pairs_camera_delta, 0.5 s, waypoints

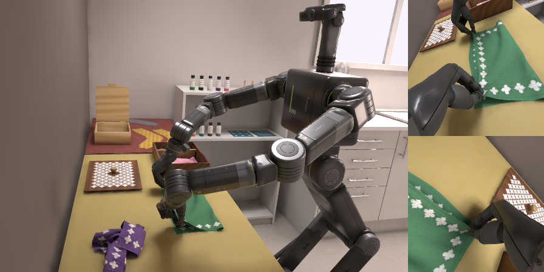R -147 197 1301, 16 92 35, -93 26 -26, 0, tips 15 41 125, 23 50 126, 6 49 126, -10 43 56, -22 42 51. L -75 275 1051, 17 90 39, 49 27 -83, 0, tips 14 -41 124, 23 -49 125, 5 -50 126, -10 -43 56, -22 -42 51. Base. Camera 587, 7 -96 -28

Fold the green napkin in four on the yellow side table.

R: position x=+0 y=+0 z=+0 grip=+22 thumb thumb_x=+0 thumb_y=-13 thumb_z=-1 index index_x=+1 index_y=+15 index_z=+0 middle middle_x=+1 middle_y=+17 middle_z=-1 ring ring_x=+0 ring_y=-2 ring_z=+8 little little_x=+1 little_y=-2 little_z=+6 | L: position x=+0 y=+0 z=+0 rotation rx=+0.0 ry=+0.0 rz=+0.0 grip=+22 thumb thumb_x=+2 thumb_y=+13 thumb_z=+0 index index_x=+1 index_y=-17 index_z=+1 middle middle_x=+0 middle_y=-15 middle_z=-1 ring ring_x=+0 ring_y=+3 ring_z=+9 little little_x=+1 little_y=+3 little_z=+6 | base forward=+0 left=+0 turn_left=+0.0
